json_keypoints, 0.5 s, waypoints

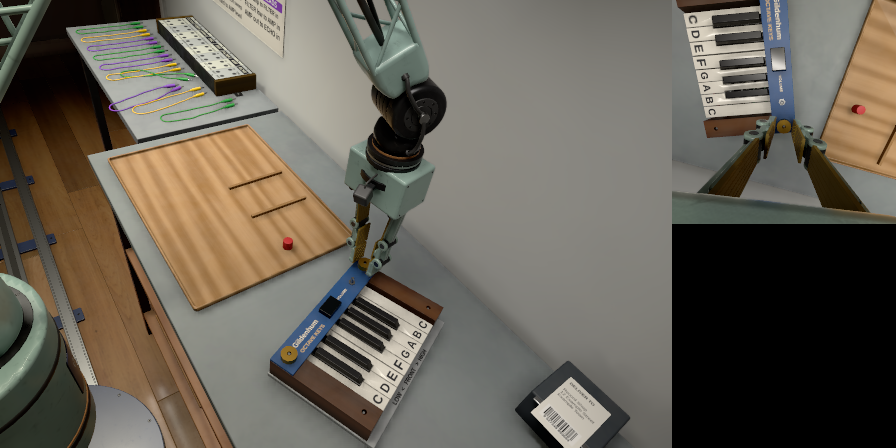R 644 -263 93, 0 0 -100, -4 100 0, 33. Base. Camera 142 -604 732, 55 48 -69, 74 -66 13
{"arm": {"points": [644.1, -262.6, 213.2, 645.2, -289.3, 93.3, 643.0, -236.4, 93.2]}, "base": [0.0, 0.0, 0.000]}

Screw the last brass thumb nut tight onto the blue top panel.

{"arm": {"points": [644.2, -262.7, 213.2, 664.4, -280.1, 93.2, 624.2, -245.4, 93.2]}, "base": [0.0, 0.1, 0.000]}
